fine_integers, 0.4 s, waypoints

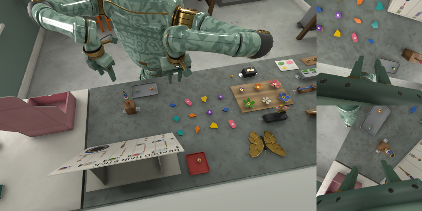R 451 13 241, 1 1 -100, 14 99 1, 60. L 338 281 208, 0 0 -100, 58 -82 0, 30. Base. Camera 749 422 756, -42 -24 -87, -42 91 -5
45072,1305,24135,2230,31282,163,5980,33819,28050,20763,-29935,-9524,-10,2974,0,0,0

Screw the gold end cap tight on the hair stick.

43981,-2755,24909,2261,31343,60,5955,33814,28058,20771,-29917,-9507,-19,2974,1,8,2
